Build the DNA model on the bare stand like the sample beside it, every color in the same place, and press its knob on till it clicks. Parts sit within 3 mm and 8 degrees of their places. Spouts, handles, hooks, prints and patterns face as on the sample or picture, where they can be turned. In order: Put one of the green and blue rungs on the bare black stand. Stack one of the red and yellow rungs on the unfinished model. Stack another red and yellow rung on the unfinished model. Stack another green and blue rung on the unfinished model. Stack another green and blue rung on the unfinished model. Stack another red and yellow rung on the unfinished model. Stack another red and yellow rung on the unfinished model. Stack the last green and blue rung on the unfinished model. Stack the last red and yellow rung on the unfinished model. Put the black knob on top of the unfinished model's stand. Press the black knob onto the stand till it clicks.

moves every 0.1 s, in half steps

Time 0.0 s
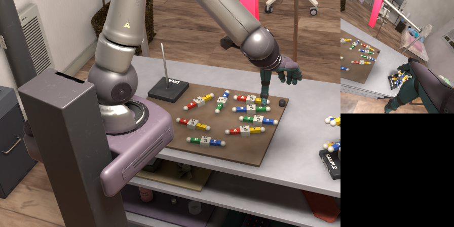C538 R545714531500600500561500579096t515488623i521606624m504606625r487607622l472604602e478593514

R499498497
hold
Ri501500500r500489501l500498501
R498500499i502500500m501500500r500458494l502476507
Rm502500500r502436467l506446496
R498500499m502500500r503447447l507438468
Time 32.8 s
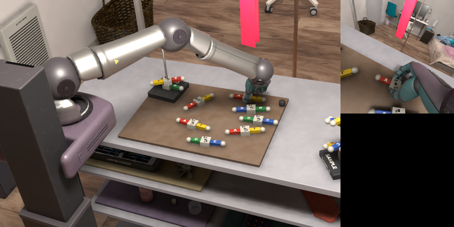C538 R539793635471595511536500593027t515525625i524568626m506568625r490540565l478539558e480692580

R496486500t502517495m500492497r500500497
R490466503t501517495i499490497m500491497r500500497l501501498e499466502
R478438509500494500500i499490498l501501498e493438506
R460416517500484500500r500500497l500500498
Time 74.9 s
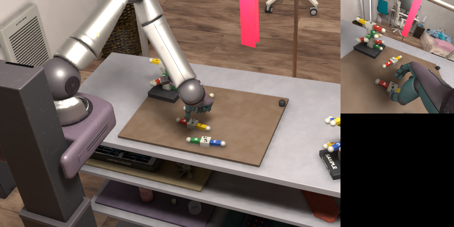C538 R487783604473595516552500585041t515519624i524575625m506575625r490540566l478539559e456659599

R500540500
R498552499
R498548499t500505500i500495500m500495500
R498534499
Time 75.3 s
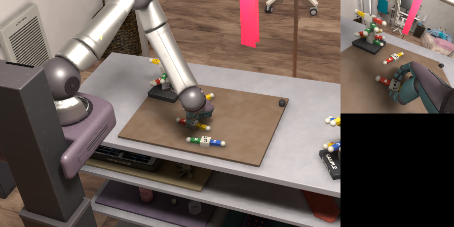C538 R487791605473595516552500585037t515521624i524573625m506573625r490540566l478539559e458665600

R499522497t500505500i500495500m500495500
R499512497t500504500i500495500m500495500
Rt500504500i500495500m500495500
Rt500504500i500495500m500495500
Rt500505499i500498499m500498499r500500499
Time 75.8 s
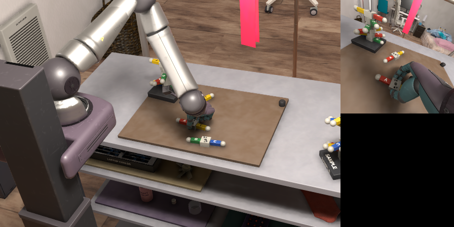C538 R487793605473595516552500585028t515524625i524567626m506567626r490540566l478539559e459668600

Rt500512497i499495498m500495497r500500497l500500498
Rt501517495i499493497m500493496l501500497
R497488501i499492498r500500497
R497468503t501517495i499491498m499491497r500500497l501501498
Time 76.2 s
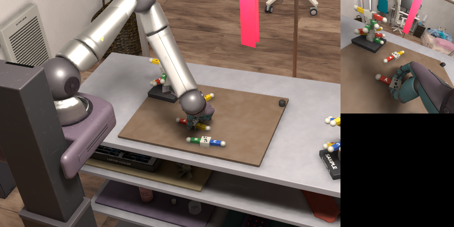C538 R487792605473595516552500585026t515526624i524568625m507568625r491540563l479540556e459668600

R494440515t501516496l500500498
R491414529r500500497l500500498e452424503
R484398548500494500500
R481392563500486500500m500492498r500500497l500501498
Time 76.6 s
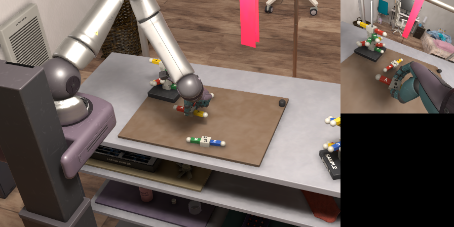C538 R486779610473595516551500586026t515526624i524567625m506567625r491540560l479540554e453657600

R476392576500476500500
R473396584500470500500
R471400589500466500500r499501498l500501498
R469402593500466500500
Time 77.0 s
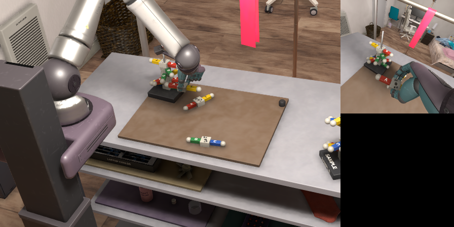C538 R481762624471595511537500593026t515526624i524567625m506567625r490540557l478541552e441643599

R467404594500464500500e437454498
R465404594500464500500r500502499
R462408595500464500500
R458410595502464501500
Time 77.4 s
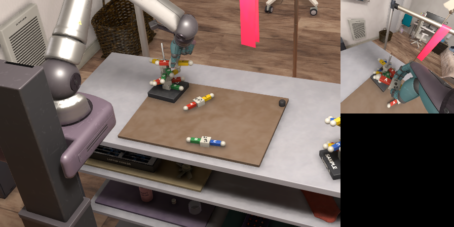C538 R475747639470595505517500599026t515526624i524567625m506567625r490542556l478542551e431636598

R455414596500464500500
R454418600500466500500
R457440597500470500500
R467476588502474501500
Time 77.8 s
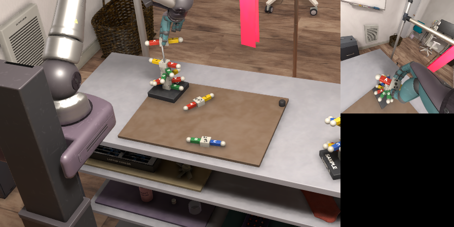C538 R468735655470595499498501600026t515526624i524567625m506567625r490542556l478542551e425634598

R478502564502482501500
R491510535
R497506514
hold
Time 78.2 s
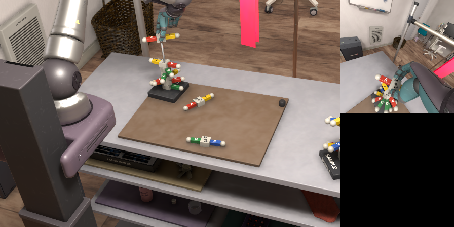C538 R466736662469595497492500600026t515526624i524567625m506567625r490542556l478542551e425637602

hold
hold
R501506496500498500500
R500512494501498498500
R500518494
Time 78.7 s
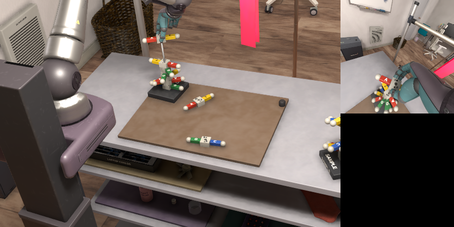C538 R466737662470595497491500600026t515526624i524567625m506567625r490542556l478542551e425638602

R500522496
R501528496
R501536496
R501550498
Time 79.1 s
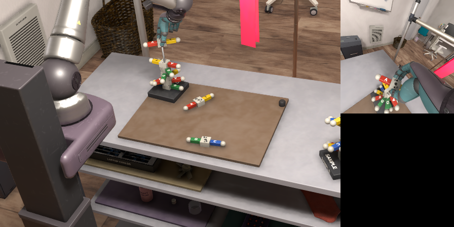C538 R467742661470595498491500600026t515526624i523567625m506567625r490542556l478542551e426640603

R499562497
R499570497
R499570497
R501556498
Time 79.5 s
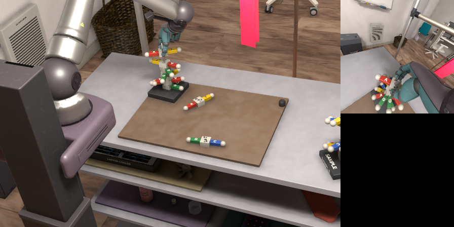C538 R466752661470595497491500600026t515526624i523567625m506567625r490542556l478542551e429646606

R501538498
R501520498
R499510497t501513497i499494499m500494498
R499506497t500504499i500498499m500498499
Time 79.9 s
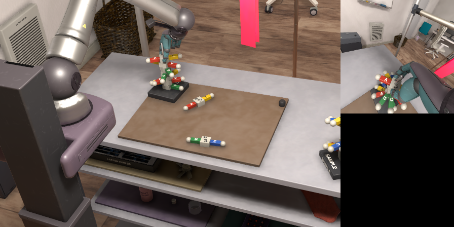C538 R467758661470595498491500600026t515526624i523567625m506567625r490542556l478542551e431649608

Rt500499500i500501500m500501500
R501502498t500497500i500503500m500503500
Rt500495500i500505500m500505500
Rt500494500i500507500m500507500r500500503l500499501
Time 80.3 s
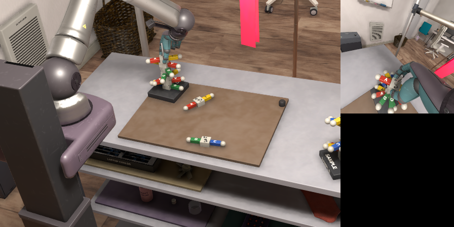C538 R467758662470595498491500600032t515523624i523570625m506570625r490542556l478542551e431649608

Rt500496500i500504500m500505500r500499504l500498505
Ri500502500r500500505l500499504
Rr500499504l500499503
R501484496r500500504l500500502
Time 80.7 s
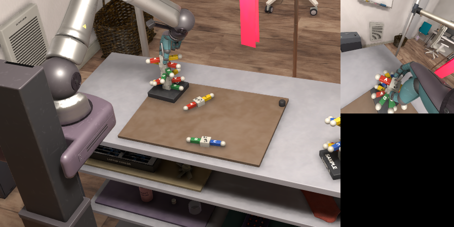C538 R467758662470595498491500600041t515519624i524574625m506575625r490542561l478540555e431649608

R508458496500502500500r500500502
R527438491500504500500r500500502l501500502
R558436481500508500500r500500502
R578458457500512500500l500500502
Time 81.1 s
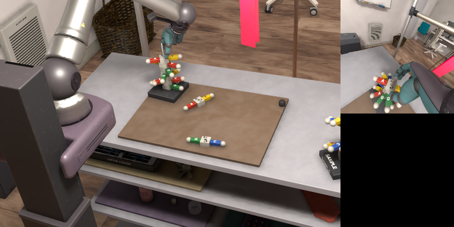C538 R470751661470595498493500600041t515518624i524574625m506575625r490541564l479540558e430646606

R578494422500514500500r500499501l500500502
R563522393499516502500r500499501
R546540376499516502500
R536546368500516500500l501499500
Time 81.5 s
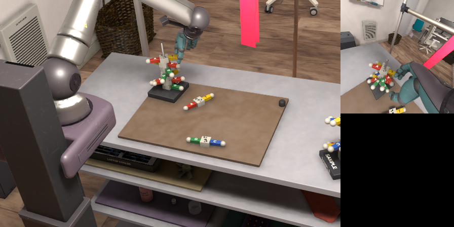C538 R482752647470595500502500600041t515518624i524574625m506575625r490540566l478540559e437645602

R530550368500518500500
R526550367500518500500
R526552369500518500500
R526552367500518500500
